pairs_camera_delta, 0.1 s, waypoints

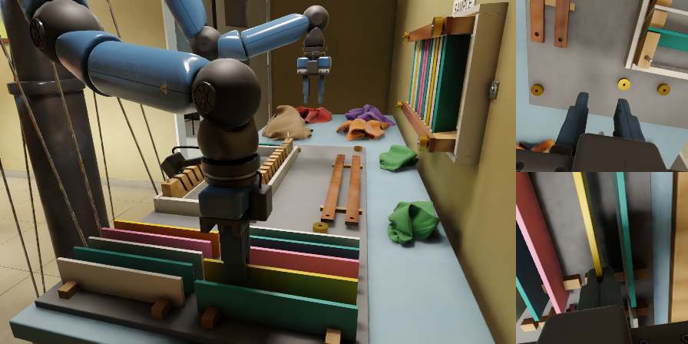R -28 125 449, 3 95 32, -27 32 -91, 5. L 170 -223 1047, 3 95 33, -96 -6 28, 32. Base. Camera 328, -3 -95 -32

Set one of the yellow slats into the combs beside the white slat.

R: position x=-1 y=-22 z=-5 rotation rx=+0.5 ry=+0.6 rz=-0.3 grip=-5 | L: position x=-1 y=+1 z=-1 rotation rx=+0.0 ry=-0.1 rz=+0.2 grip=+1 | base forward=+0 left=+0 turn_left=+0.0
